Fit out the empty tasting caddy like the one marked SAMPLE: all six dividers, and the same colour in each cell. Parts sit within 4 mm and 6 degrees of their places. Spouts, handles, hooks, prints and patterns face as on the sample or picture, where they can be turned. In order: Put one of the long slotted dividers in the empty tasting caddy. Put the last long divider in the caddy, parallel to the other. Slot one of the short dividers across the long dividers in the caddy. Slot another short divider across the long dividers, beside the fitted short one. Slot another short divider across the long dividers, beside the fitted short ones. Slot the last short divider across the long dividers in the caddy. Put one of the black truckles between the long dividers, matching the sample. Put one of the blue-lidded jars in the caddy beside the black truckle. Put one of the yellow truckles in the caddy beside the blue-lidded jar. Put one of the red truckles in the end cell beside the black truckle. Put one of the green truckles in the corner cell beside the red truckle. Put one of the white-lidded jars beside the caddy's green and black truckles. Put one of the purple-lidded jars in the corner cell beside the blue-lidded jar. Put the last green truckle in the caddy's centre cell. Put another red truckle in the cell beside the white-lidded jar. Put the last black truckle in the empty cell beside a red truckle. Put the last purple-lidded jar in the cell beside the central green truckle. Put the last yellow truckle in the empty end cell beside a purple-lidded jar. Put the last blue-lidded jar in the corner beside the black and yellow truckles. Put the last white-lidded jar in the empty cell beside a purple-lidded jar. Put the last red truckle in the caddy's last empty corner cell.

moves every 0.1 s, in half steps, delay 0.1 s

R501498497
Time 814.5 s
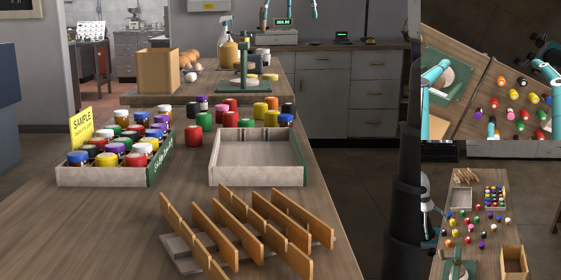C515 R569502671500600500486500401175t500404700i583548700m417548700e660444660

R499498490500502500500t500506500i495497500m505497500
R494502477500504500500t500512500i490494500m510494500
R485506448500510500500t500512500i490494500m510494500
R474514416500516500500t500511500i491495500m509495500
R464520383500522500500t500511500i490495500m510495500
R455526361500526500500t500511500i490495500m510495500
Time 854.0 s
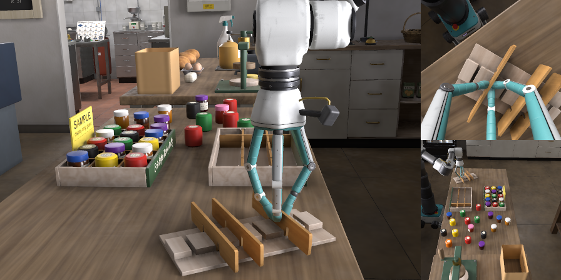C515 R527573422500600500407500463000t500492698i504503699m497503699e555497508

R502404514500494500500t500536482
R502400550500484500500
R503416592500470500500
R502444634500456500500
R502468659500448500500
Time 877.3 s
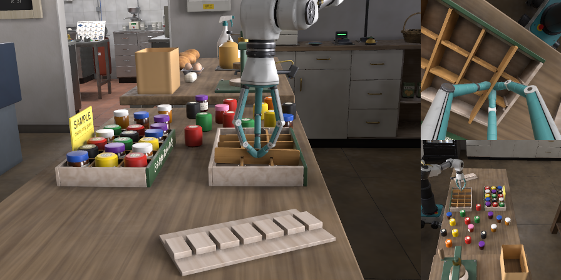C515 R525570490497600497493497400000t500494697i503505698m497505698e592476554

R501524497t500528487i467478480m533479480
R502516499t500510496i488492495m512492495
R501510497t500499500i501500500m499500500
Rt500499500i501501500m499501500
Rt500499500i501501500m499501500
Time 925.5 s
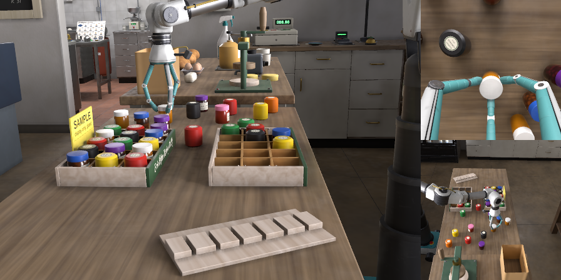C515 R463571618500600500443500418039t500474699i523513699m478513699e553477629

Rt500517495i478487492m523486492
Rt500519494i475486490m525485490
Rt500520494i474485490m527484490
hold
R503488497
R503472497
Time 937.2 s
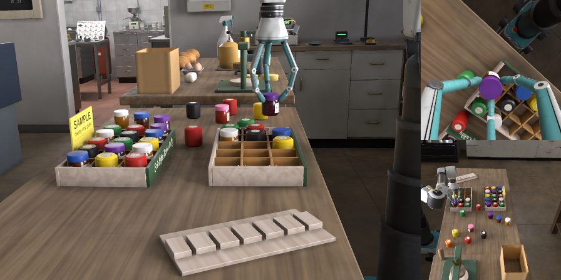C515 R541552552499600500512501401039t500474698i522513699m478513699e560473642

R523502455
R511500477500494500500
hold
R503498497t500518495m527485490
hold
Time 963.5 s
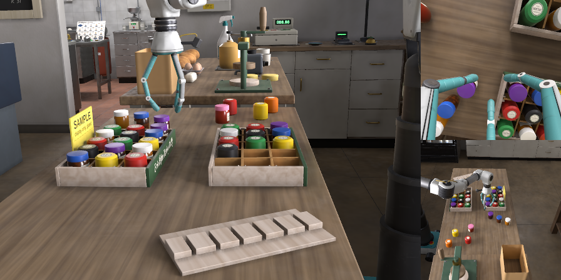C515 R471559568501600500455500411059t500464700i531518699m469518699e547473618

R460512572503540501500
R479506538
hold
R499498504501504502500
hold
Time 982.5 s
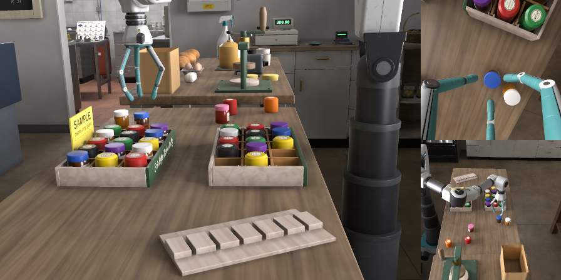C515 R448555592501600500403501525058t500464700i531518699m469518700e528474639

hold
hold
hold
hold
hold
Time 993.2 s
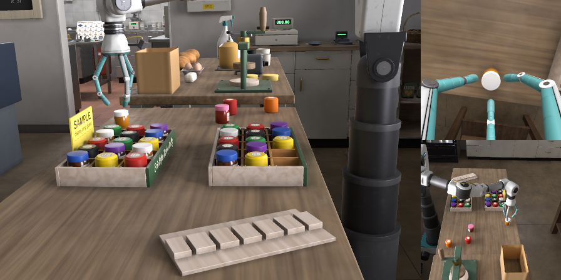C515 R430561602500600500456500410058t500464699i531518699m469518699e519472623

R508530498
R508546498e499520485
R505550496t500502500i498499500m502499500
R503538497t500504500i496498500m504498500
hold
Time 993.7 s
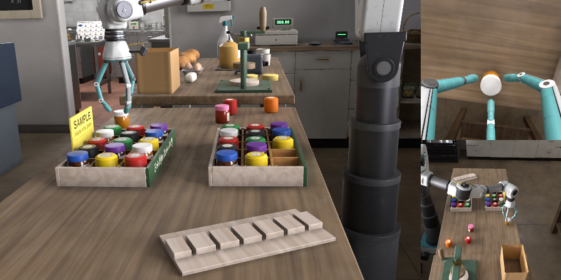C515 R431567602500600500455500410058t500465699i530518699m469518699e519475622

Rt500504500i496498500m504498500
R504502499t500504500i496498500m504498500
Ri496498500m504498500
Rt500503500i496498500m504498500
Rt500503500i496498500m499500500
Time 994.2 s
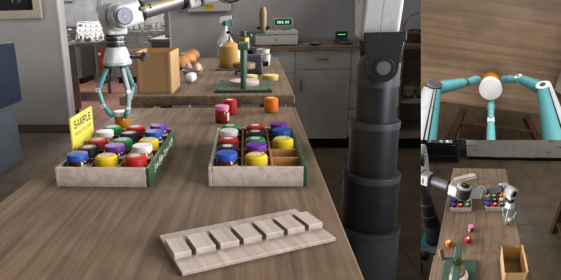C515 R431570602500600500456500410044t500471699i524514699m475515699e519476621

Rt500499500i500499500m500499500
R501494497t500506498i491494497m510494497
R501482497t500514496i481489493m521488493
R503462497t500520494i474485490m527485490
R510426491500494500500m525485491
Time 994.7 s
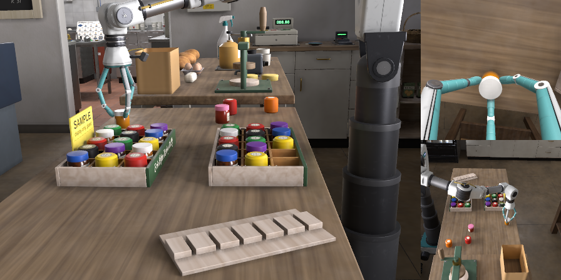C515 R431570602500600500456500410039t500473698i522512699m477513699e519476621

R521398480498484501500
R546390455498462501500e514446556
R576404429500440500500i475487491e526450565
R602434406500418500500e526468559
R619464389499404498500e524482547
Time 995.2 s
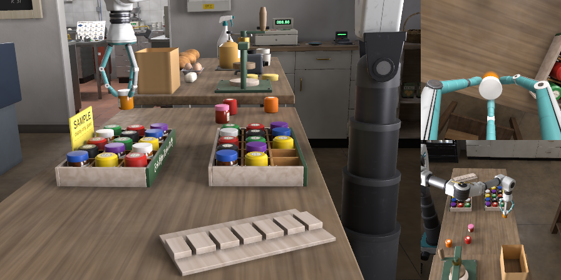C515 R438552594499600500476500403039t500474698i522512698m477513699e522468631

R626484383499396498500e520490536
R628492378499394498500
R630496377499392498500
R630496377499392498500
R630498377499392498500
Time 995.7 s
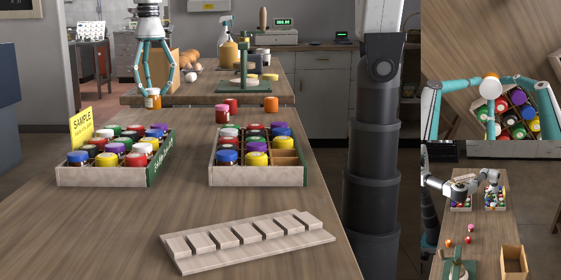C515 R462549572500600500545500411039t500474698i522512698m477513699e526465638

R630498377499392498500
R628498378499392498500e481498468
R628498378499392498500e476496458
R629498380499392498500
R631498379500392500500
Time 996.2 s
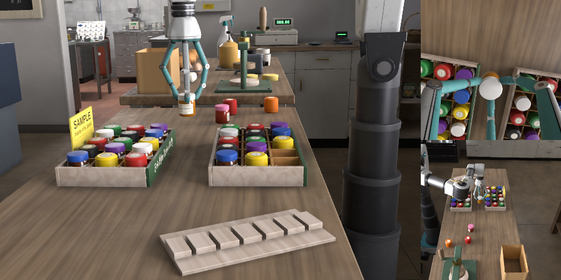C515 R487549547500600500594500465039t500474698i522512698m477513699e523465633

R631500379500392500500
R628500378500392500500
R628502378499392498500
R628502378499392498500
R629504380499392498500
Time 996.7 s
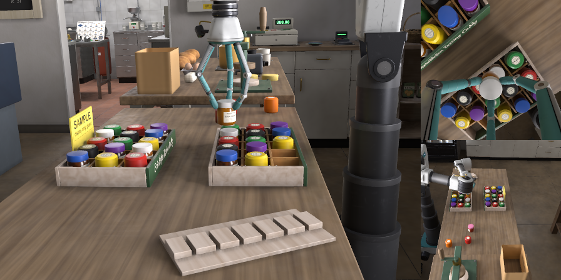C515 R513550524500600500592500538039t500474698i522512698m477513699e516466616

R627504380499394498500
R619508389500402500500
R605508402500414500500
R581508425500434500500
R557506448499454498500
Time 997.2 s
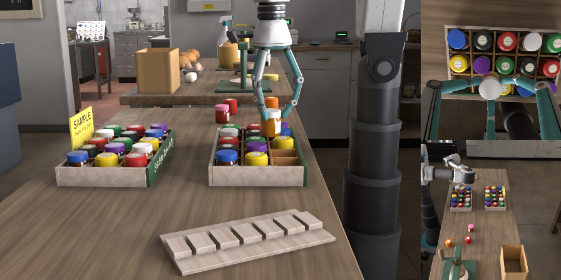C515 R536551502500600501548499588039t500474698i522512698m477513699e511467591

R532502470497474499500
R517500486
hold
hold
hold
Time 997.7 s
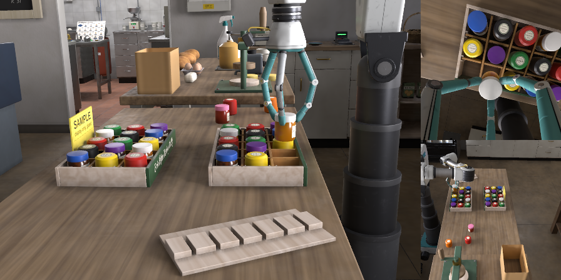C515 R541552497500600500534500594039t500474698i522512698m477513699e511468583

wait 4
R499500498
hold
hold
R502498499
hold
hold
R506516498t500516496i477488492m524486491
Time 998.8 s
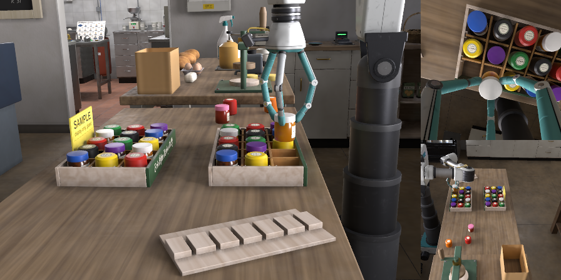C515 R541552497500600500534500594039t500474698i522512698m477513699e511468583

R506536498503498501500t500513497i480490494m520488493
R508564498t500511498i483492495m518489494
R506580498t500510499i484493496m516490495
R504576499t500509498i486493496m515491495
R502560499t500507499i489495497m511494497
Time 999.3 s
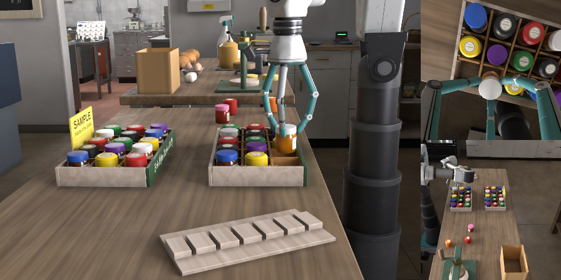C515 R542561497500600501533499594039t500473698i522513699m477513699e512472582

R502538499t500502499i496498499m504498499
Rt500500499i501500500m500501500
R504508499t500499500m499501500
Rt500498500i502501500m499501500
Rt500497500m498501500
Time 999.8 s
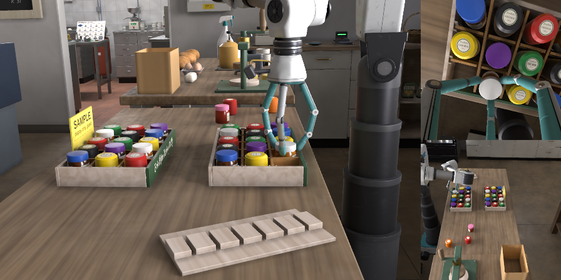C515 R542569497500600501533499594043t500472698i523514699m476514699e513476581

R501500497i501501500
Rt500499500i502502500m498501500
Ri503502500m498501500
R501496497
R501484497
R500468500500502500500
R494448515500506500500t500499501
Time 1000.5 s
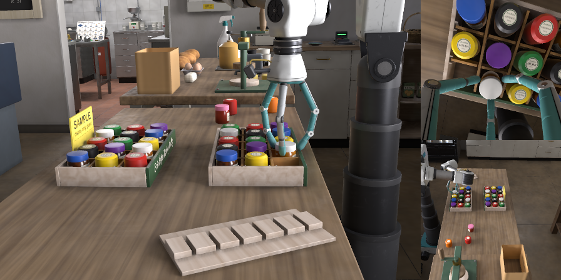C515 R542568497500600501533499594050t500469698i527516699m473516699e513476581

R484434535500514500500t500496501i503502500m497502500
R464438571500526500500t500494501i505502501m495503501
R448454605500538500500i505502500
R436472633500546500500
R430486645500550500500
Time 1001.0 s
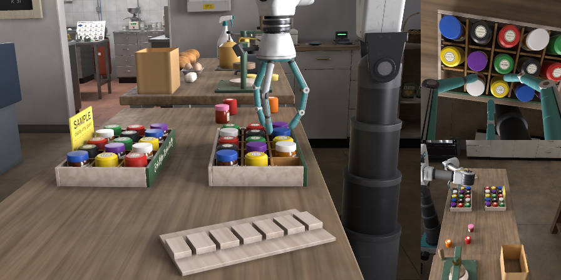C515 R536558509500600500547500588061t500463700i532518700m468518700e511470593

R429494650500554500500
R429496650501554502500
R432498651501554502500
R437498653503554501500
R444498655502556499500
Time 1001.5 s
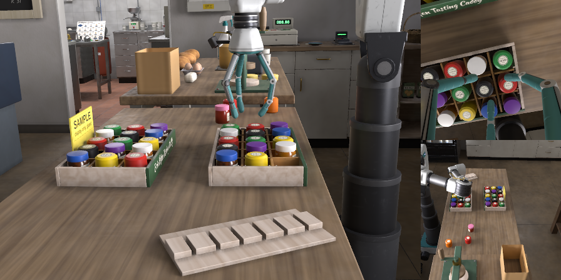C515 R521557539500600499575501566061t500463700i533518699m468519700e519466626

R451498659502556499500
R463498662500556500500
R472498665501556502500
R485498665503556501500
R495498666502556499500
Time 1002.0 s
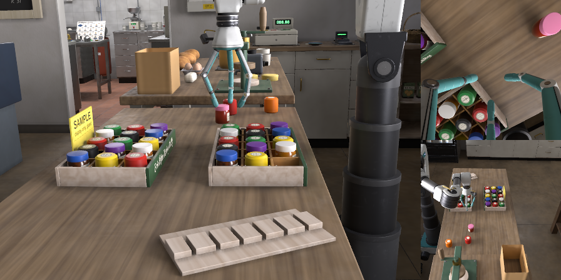C515 R512557571500600499594501533061t500463700i533518699m468519700e538464654

R510498665502554499500e640482599
R520498664500554500500e649484590
R526500664501554502500e654486578
R526502664502554499500e652490566
R523506665502554499500e643492550
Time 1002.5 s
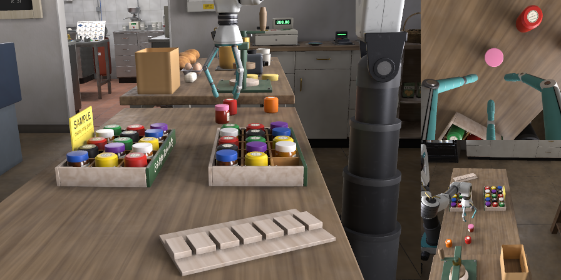C515 R514557605499600499600500496061t500463700i533518699m468519700e566461673

R516510663502552499500e628490538
R509514655502550499500
R504516640502546499500
R498516608503536501500
R497512575503526501500
